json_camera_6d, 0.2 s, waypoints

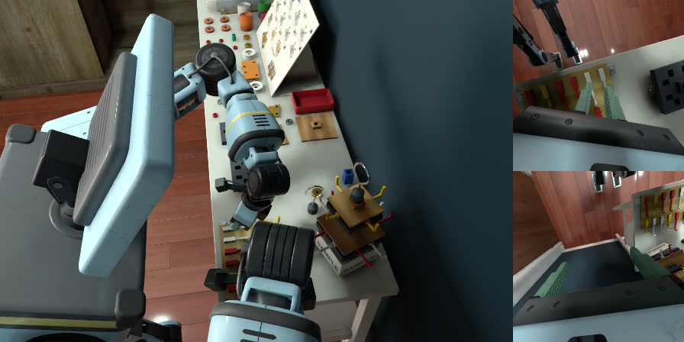R 36 234 666, 4 66 75, -13 -74 66, 110. L -46 123 1094, -34 50 80, 37 -71 60, 23. Base. Camera 1837, -3 -66 -75
{"right": {"position": [0.036, 0.234, 0.666], "rotation": [-0.991, 0.118, -0.058, -0.127, -0.740, 0.660], "gripper": 0.110}, "left": {"position": [-0.046, 0.123, 1.094], "rotation": [-0.863, -0.502, -0.059, 0.372, -0.709, 0.599], "gripper": 0.023}, "base": [0.000, 0.000, 0.000]}

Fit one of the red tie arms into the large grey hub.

{"right": {"position": [0.036, 0.234, 0.666], "rotation": [-0.991, 0.118, -0.058, -0.127, -0.740, 0.660], "gripper": 0.110}, "left": {"position": [-0.055, 0.179, 1.052], "rotation": [-0.960, -0.158, -0.229, -0.035, -0.748, 0.663], "gripper": 0.023}, "base": [0.000, -0.001, -0.001]}
